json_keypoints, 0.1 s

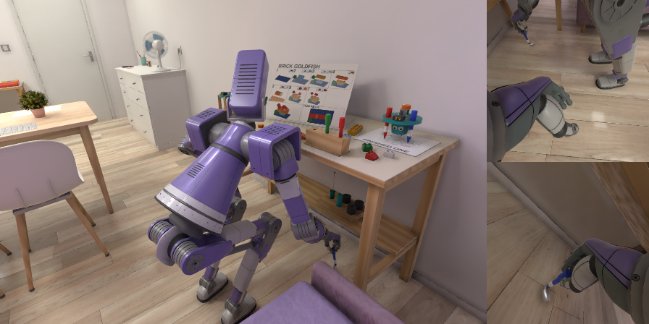R 530 -266 123, 2 -22 -97, 97 -24 8, 11, tips 16 35 124, 24 61 125, 7 60 125, -10 43 56. L 291 285 267, -52 27 -81, -18 89 41, 40, tips 15 -19 124, 24 -74 126, 6 -74 125, -10 -40 66. Base. Camera -519 -750 1168, 61 66 -43, 71 -70 -6
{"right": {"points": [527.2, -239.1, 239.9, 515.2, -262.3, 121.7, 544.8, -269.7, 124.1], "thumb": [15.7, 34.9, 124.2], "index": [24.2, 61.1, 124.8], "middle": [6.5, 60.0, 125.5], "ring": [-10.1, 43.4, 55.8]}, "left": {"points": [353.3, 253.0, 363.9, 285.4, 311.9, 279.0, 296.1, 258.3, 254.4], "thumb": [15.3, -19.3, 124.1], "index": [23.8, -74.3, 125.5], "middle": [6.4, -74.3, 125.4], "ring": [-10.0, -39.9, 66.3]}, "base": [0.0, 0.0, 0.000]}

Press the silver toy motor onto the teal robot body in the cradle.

{"right": {"points": [516.3, -211.1, 242.8, 505.9, -226.6, 123.9, 525.4, -231.0, 124.4], "thumb": [16.6, 50.7, 119.0], "index": [22.2, 52.8, 121.7], "middle": [5.9, 51.7, 121.3], "ring": [-10.1, 43.1, 55.9]}, "left": {"points": [353.3, 253.0, 363.9, 285.4, 311.8, 278.9, 296.0, 258.4, 254.5], "thumb": [15.4, -19.3, 124.1], "middle": [6.5, -73.9, 125.3]}}
